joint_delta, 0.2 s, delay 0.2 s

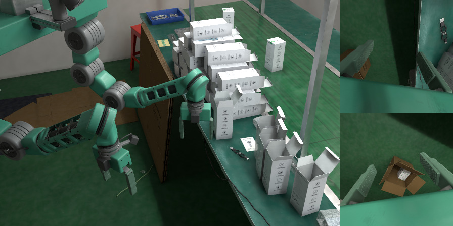R joints -14 -17 88 50 111 161 -144, 458 -111 240, 5 5 -100, 100 -3 5, 104. L joints 10 -8 49 77 108 163 36, 457 317 138, 1 -1 -100, 88 48 1, 102. Torso joints 258. Base. Camera 1122 -667 1096, -51 64 -58, 80 60 -5

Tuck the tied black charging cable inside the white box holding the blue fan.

L543626321529589406713466 B500500500
